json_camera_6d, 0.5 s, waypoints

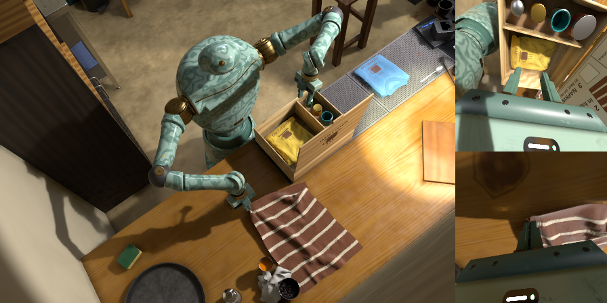R 86 246 1668, 31 59 75, 79 -59 14, 3. L 325 -224 1607, 1 60 80, 58 65 -49, 40. Base. Camera 1650, -15 -43 -89
{"right": {"position": [0.086, 0.246, 1.668], "rotation": [-0.526, -0.551, 0.648, 0.793, -0.593, 0.140], "gripper": 0.003}, "left": {"position": [0.325, -0.224, 1.607], "rotation": [0.818, -0.463, 0.341, 0.575, 0.653, -0.493], "gripper": 0.040}, "base": [0.000, 0.000, 0.000]}

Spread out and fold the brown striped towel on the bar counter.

{"right": {"position": [0.026, 0.229, 1.686], "rotation": [-0.551, -0.584, 0.596, 0.789, -0.598, 0.143], "gripper": 0.001}, "left": {"position": [0.325, -0.225, 1.607], "rotation": [0.818, -0.463, 0.341, 0.575, 0.653, -0.493], "gripper": 0.040}, "base": [0.000, 0.000, 0.000]}
